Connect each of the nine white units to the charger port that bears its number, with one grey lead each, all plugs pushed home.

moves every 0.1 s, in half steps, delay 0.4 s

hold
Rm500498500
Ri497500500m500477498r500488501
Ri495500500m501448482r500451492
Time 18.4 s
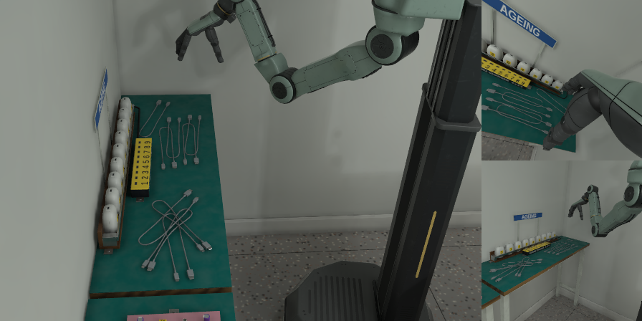C534 R474701711500600500400500510115t519487648i527625649m505626650r484626645e548709678

Ri493500499m502437455r502430465
Rm502455450r503442438
Rm502482466r503474446
hold
Rm500499493
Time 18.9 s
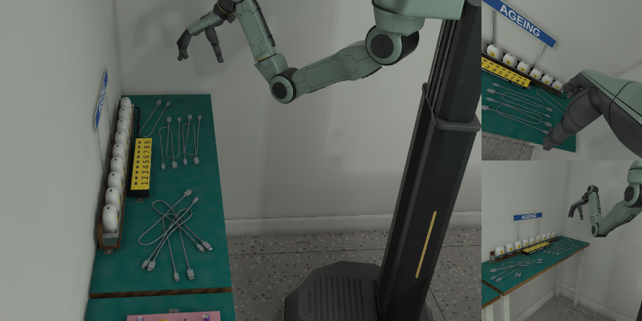C534 R474701711500600500400500510091t519487648i522623649m506571629r483574634e548709678

Ri500501500m500499494
R509500513500502500500t500503501i500497500
R522500532500508500500t500507501i500493500
R543500561500514500500t500510501i500491500
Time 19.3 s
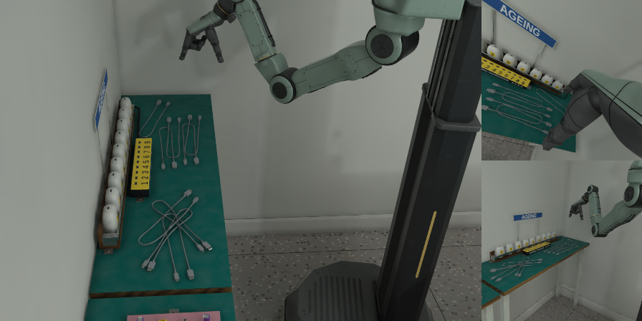C534 R474701711500600500400500510080t520487647i520621650m508553594r486548581e548709678

R565500589500520500500t500511500i500491500
R580500602500522500500t500510500i500490500
R588500602500524500500t500510500i500490498
R592498597500524500500t500510500i500490492
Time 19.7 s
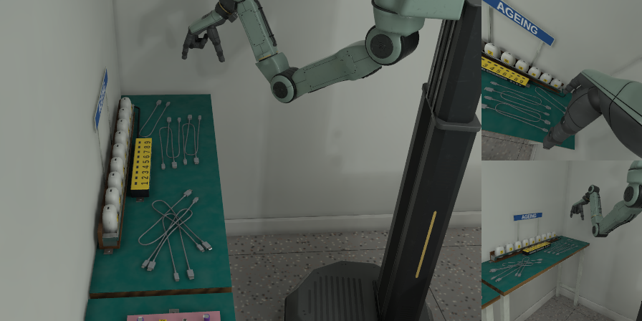C534 R479701719500600500401500516069t520494649i520613650m508552589r486548580e551710681

R595498591500524500500t500510495i501490486
R599500587502524498500t500510488i502491484
R605500584502524498500t501509484i502491489
R608500578500524500500t502507486i502491495
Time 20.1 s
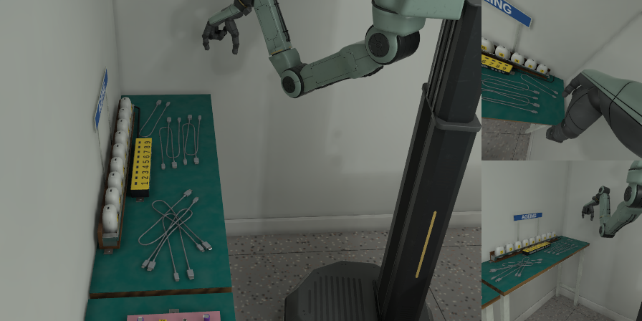C534 R499701741499600500406500533049t520507649i520599647m508552589r486548580e563710692

R610500572500524500500t502508491i501490499
R613500566502524498500t501509496i501490500
R617500561502524498500t500510499i500495500
R619500557500524498500i501495500
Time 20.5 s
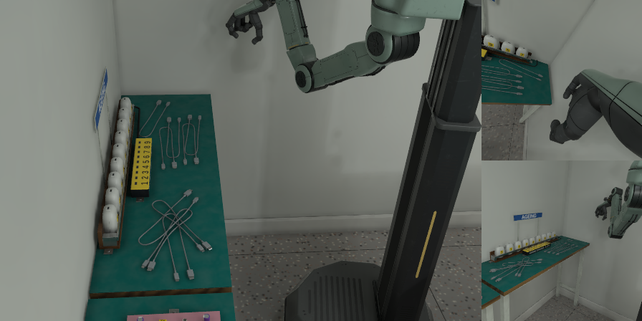C534 R522701760499600499414500550029t521520633i522586631m508552589r486548580e576709700

R622500551500524500500t500506500i501495500
R624498545502524500500t500507500
R625498539502524498500t500500498i500496498r500501499
R629500532500524498500t501509495i502488494m500500497r500500497
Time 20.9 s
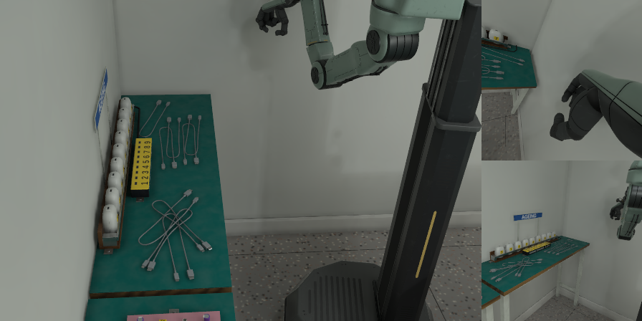C534 R545701773500600500423500564015t522530629i523578631m508552589r486548580e589709705

R628500528500524498500t500499500i500501500m500501500r501500500
R630500522500524498500t500501501i499504502r500500501
R631500514500524500500t500499501i499503502r500500501
R633500508500524500500t500502501i500502501m500500501
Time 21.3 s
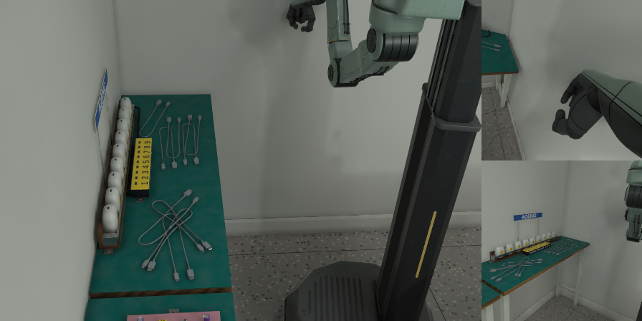C534 R573701783499600500436500577007t522536628i524572630m508552589r486548580e604710708

R633498502500524498500
R632498496500524498500i500502501
R632500490500522498500
R631500484500522498500
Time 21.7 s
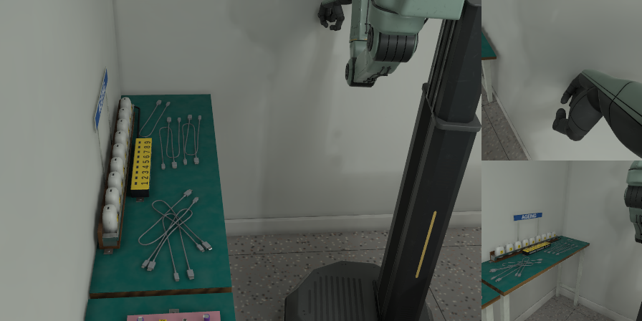C534 R606701787499600500454500589004t522539628i524572630m508553589r486548580e620710707

R631500478500524498500
R628500472500524498500
R628500466500524498500
R627500458500524498500
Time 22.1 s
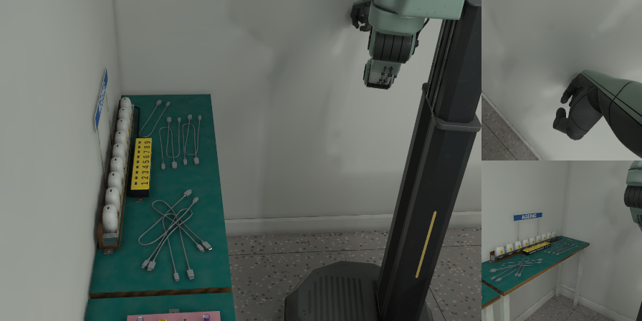C534 R633701786499600500468500595004t522540629i524573631m508553590r486548580e634709705

R625500453500524500500
R623498449500524500500
R618498443500524498500
R606500444500522498500
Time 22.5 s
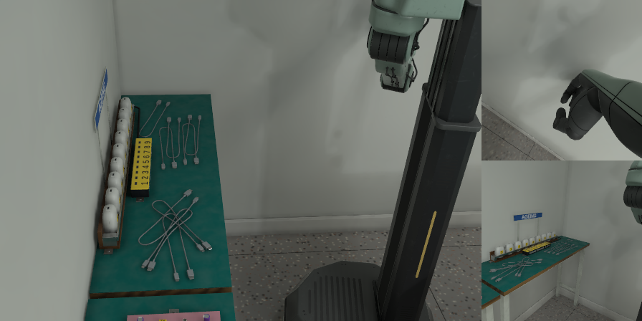C534 R662701779500600500487500599004t522540629i524573631m508553590r486548580e648709699

R563500463500514498500
R519500487
hold
hold
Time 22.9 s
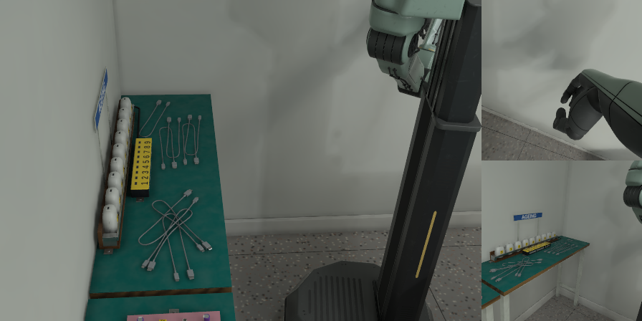C534 R692701766499600500507500600004t522540629i524573631m508553590r486548580e661709691

hold
R498500502
R475502510500498500500
R441504520502496498500
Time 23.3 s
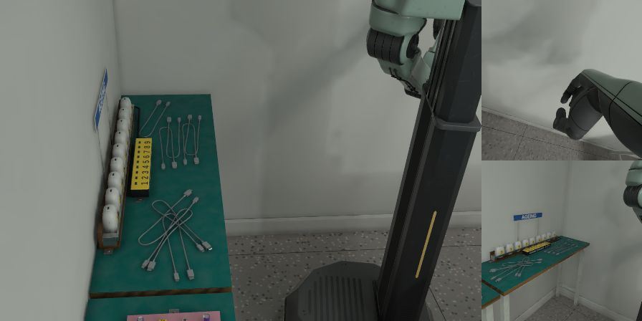C534 R694701764500600500509500600004t522540629i524573631m508553590r486548580e662710690

R400506534504492498500
R368508538504488498500
R354508533506488498500
R351506525506488498500
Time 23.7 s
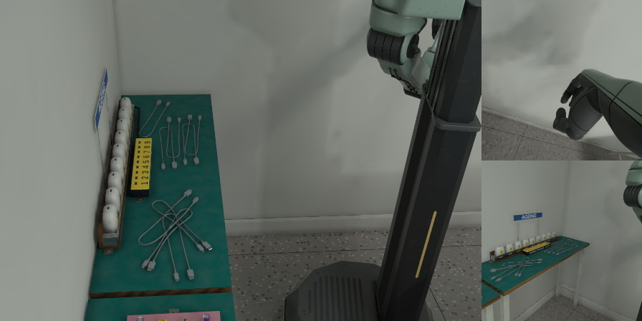C534 R688702766501600501507499600004t522540629i524573631m508553590r486548580e658711691

R349506515506486498500
R350506505508486499500
R349506495508486501500
R350504485508486501500
